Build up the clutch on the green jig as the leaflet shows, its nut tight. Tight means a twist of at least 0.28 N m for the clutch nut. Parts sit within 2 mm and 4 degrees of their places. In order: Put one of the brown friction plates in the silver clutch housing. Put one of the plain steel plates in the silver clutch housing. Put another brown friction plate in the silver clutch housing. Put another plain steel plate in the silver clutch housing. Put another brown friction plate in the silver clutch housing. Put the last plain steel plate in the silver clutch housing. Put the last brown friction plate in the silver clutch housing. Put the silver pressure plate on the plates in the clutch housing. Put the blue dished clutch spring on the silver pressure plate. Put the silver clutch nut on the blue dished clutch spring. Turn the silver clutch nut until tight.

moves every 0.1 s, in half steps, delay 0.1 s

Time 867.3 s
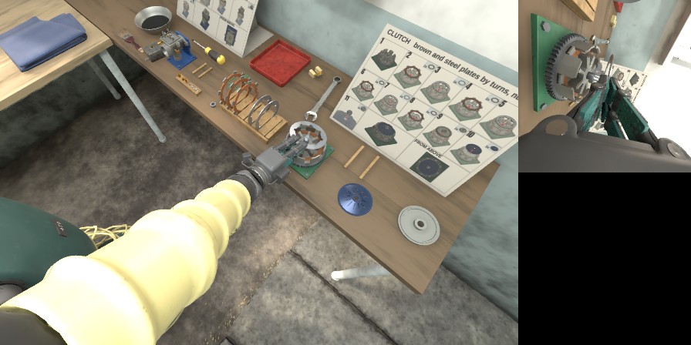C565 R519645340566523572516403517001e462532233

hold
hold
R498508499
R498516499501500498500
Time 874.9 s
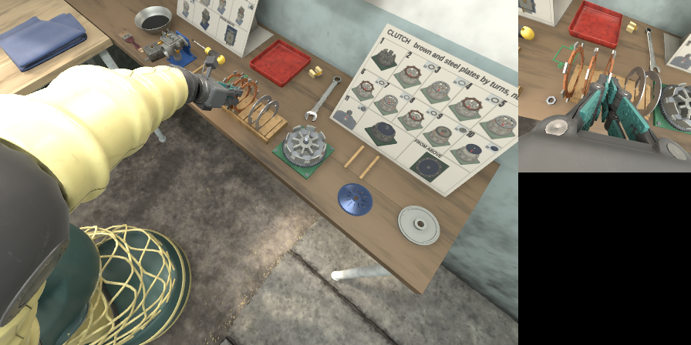C565 R475641382548571552573500432003e454530255

R484424491494496492500e456458473
R474412483489494484500
R467406479484492478500
R468408475481492475500
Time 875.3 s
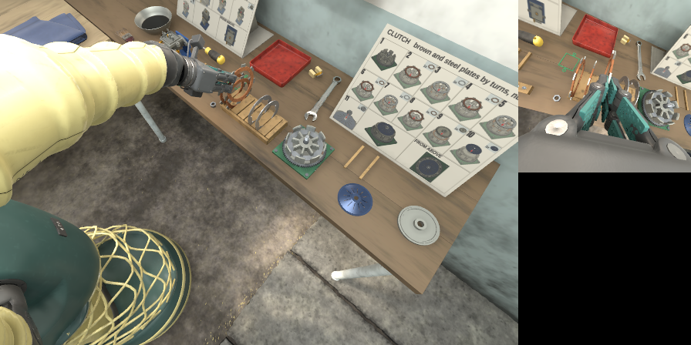C565 R471624379552569550575490435003e445522250

R490426465476490471500
R516450457471486465500
R548488451471484461500
R573518446470484458500
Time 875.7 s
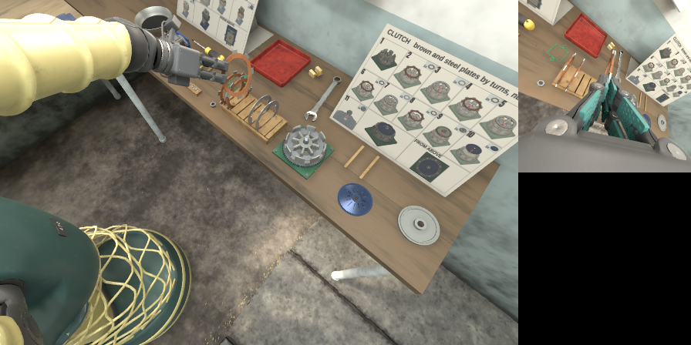C565 R471610371563564543575461447003e432513243

R583530445468484458500
R584532444468484458500
R584532444470484458500
R583534445470484458500
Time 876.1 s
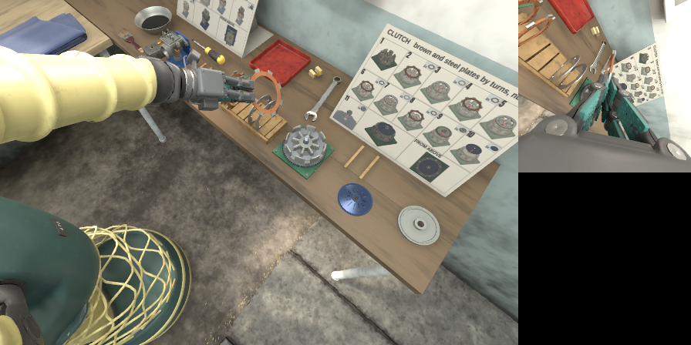C565 R488616359577552538563429469003e430512243

R581538447471486461500
R575542453473486461500
R563552462475488467500
R552564471478490470500e535532547
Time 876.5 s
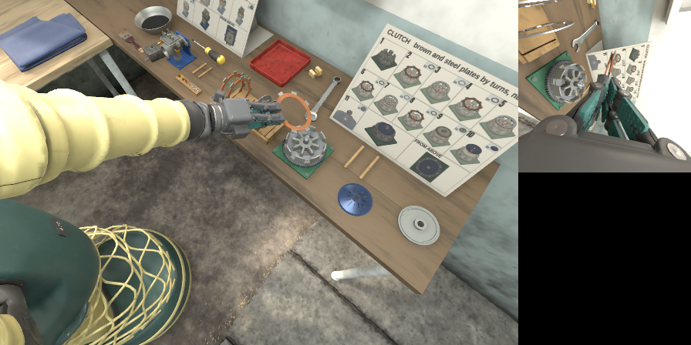C565 R506625348585536538542409492003e434515247

R538568481483492475500e535536554
R527566488485492480500
R520556492490494486500
R513546494493496489500
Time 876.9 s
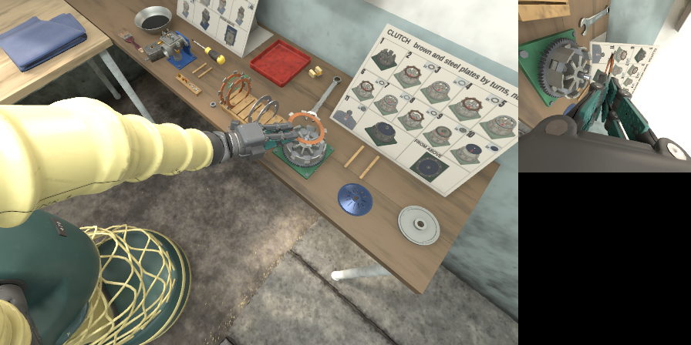C565 R514639345588526540526404506003e442523257

R506528496496498494500
R503512499497500497500
hold
R500502500
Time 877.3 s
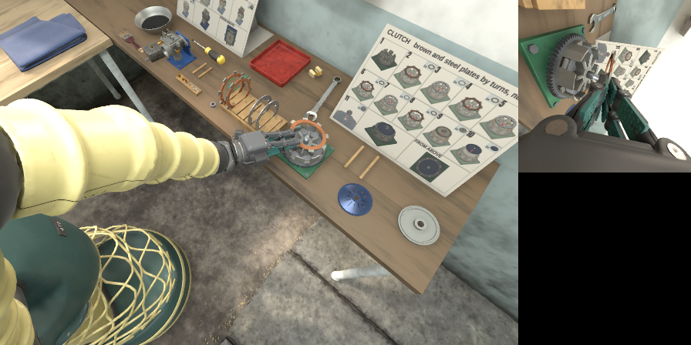C565 R515644344588524540522403510003e446527262

hold
hold
hold
hold
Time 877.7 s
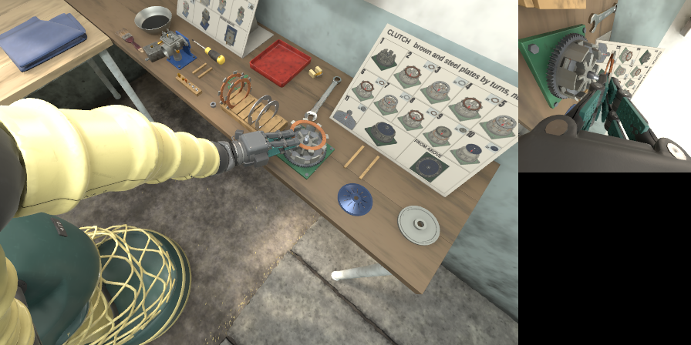C565 R515644344588524540522403510003e446527262

hold
hold
hold
R500506500
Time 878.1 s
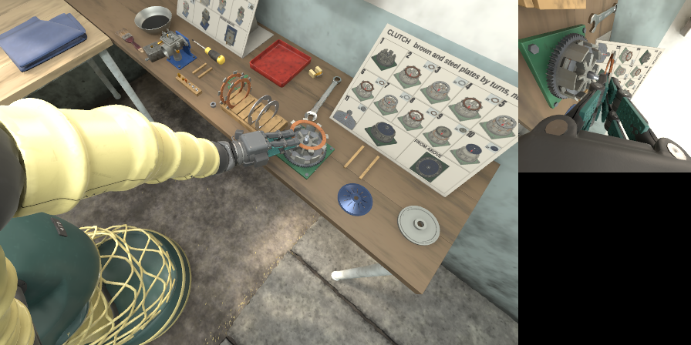C565 R515644344588524540522403510003e446527262

R500516500
R500524500
R500528500
R499526497
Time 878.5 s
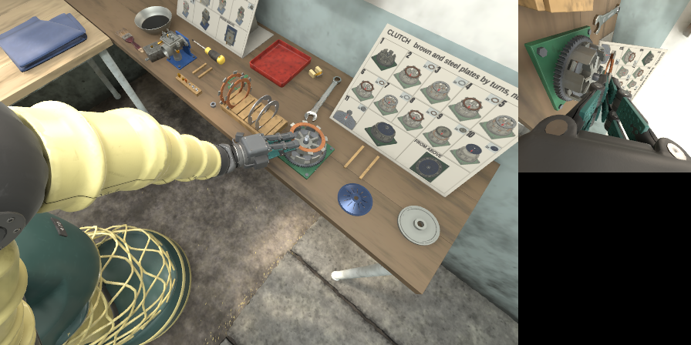C565 R515648344588524540522403510003e448529264

R500520500
R500512500
R498506499
R498502499
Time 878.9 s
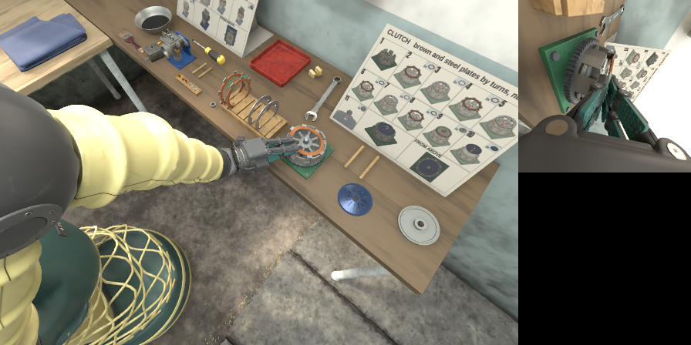C565 R515652344588524540522403510003e451532266

hold
hold
R500496500500500500514
R500494500500500500504
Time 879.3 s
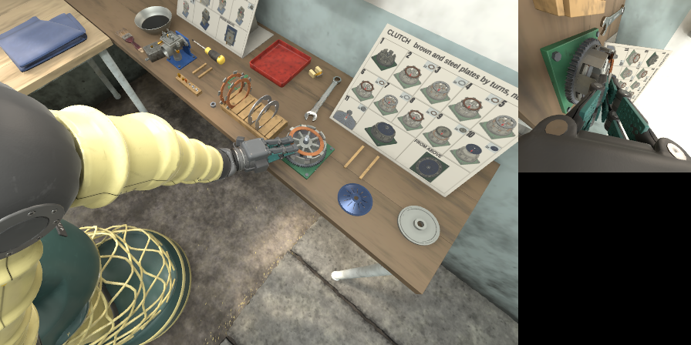C565 R515652344588524540522403510003e451532266

R500494500
hold
R496498499
R491498497
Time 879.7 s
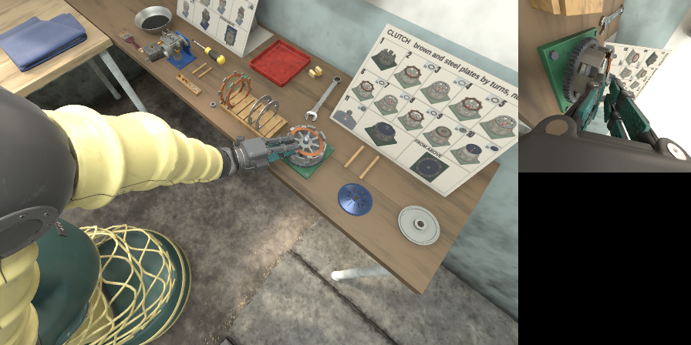C565 R515651344588524540522403510010e451532265

R483494494
R478488491
R476476490e477476488
R472468491503500503504e473470479
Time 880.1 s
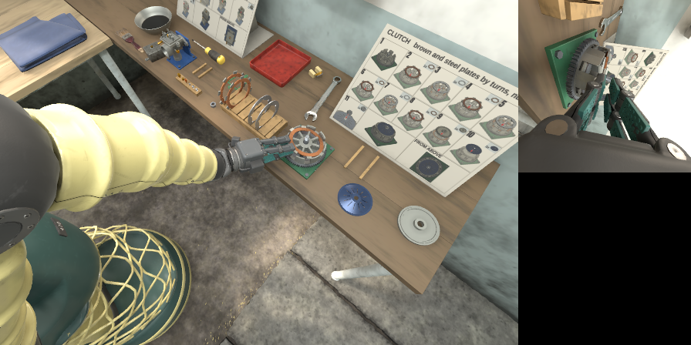C565 R512650342588524540522403510010e449530265

R466468499513506517500e485474457
R466474508525510532500e501480439
R468482515532514538500e515490435
R468488519535514541500e525500439
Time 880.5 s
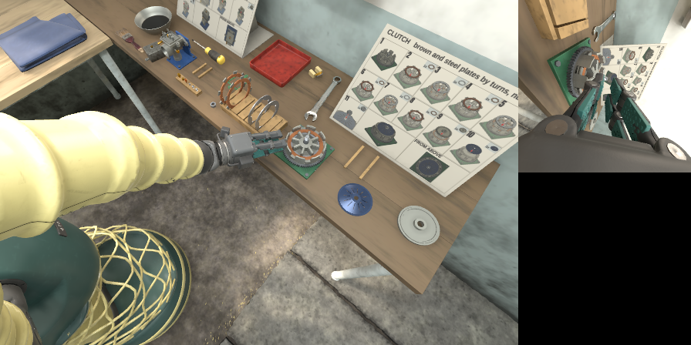C565 R505643342586532539537407496014e446525256

R471494524535514541500e532508443
R473494525535514541500e537514447
R474496527535514541500
R474498527535514541500
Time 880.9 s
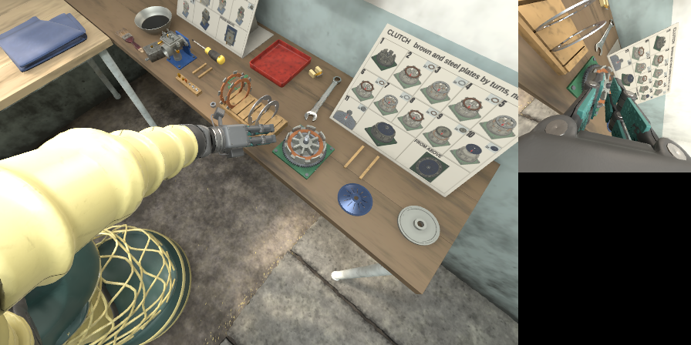C565 R498642347578547541561428468014e452526244

R474498527535512541500
R476498528535512541500
R478500528533514540500
R477500530534514539500
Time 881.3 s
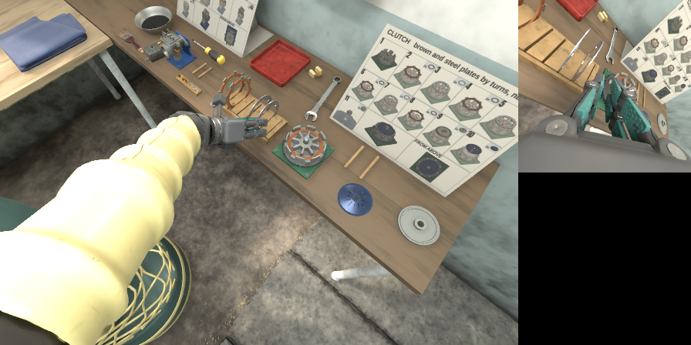C565 R493642353566558547574460445014e462532234

R476500528532512536500
R482500523527510532500
R486500516522506524500
R489498513516504516500
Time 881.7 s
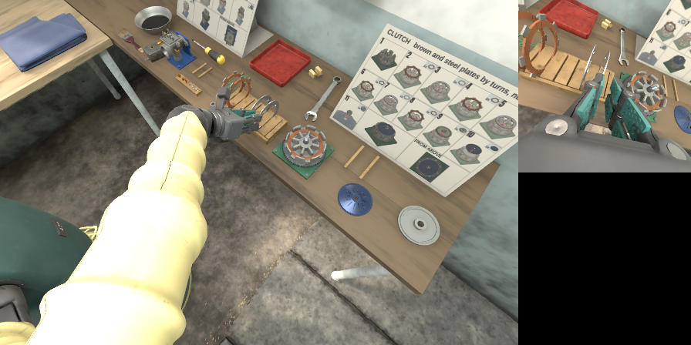C565 R488642359555563555574493433014e471540228

R494500506508502509500
R499500504503502505500
hold
hold
